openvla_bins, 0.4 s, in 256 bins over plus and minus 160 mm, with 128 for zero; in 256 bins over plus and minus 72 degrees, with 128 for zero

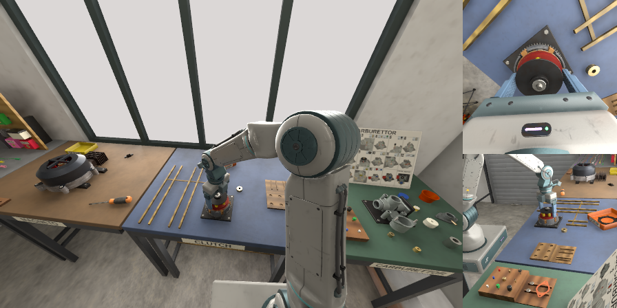R -59 195 672, 1 80 60, 60 -48 64, 90. Base. Camera 618, 0 -80 -60

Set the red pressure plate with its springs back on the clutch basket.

128 129 128 128 128 128 255 128 128 128
